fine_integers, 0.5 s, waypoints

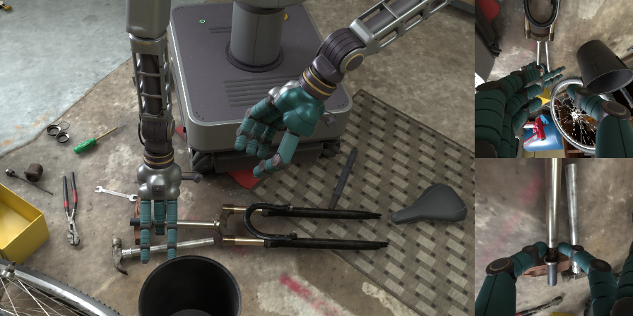R 492 -385 51, 25 -5 -97, 96 -13 25, 22, tips 0 -30 232, 37 164 207, 0 21 235, -37 164 206. L 559 -131 399, 9 -50 -86, 99 0 11, 56, tips 0 44 232, 37 -41 235, 0 -40 234, -37 -41 234. Camera 1372 -420 1402, -62 18 -76, 20 98 7
49180,-38453,5106,22098,19268,2330,2222,0,-2988,23227,3685,16385,20707,0,2063,23485,-3685,16438,20642,55870,-13062,39863,19156,18576,-4087,5572,0,4363,23163,3685,-4054,23467,0,-4039,23432,-3685,-4081,23419

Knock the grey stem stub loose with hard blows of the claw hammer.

49171,-38480,5102,22107,19264,2343,13,0,-995,22468,3685,15312,21628,0,-852,22167,-3685,15360,21516,55850,-13076,39880,19159,18575,-4087,5579,0,4441,23160,3685,-4042,23474,0,-4029,23442,-3685,-4121,23428
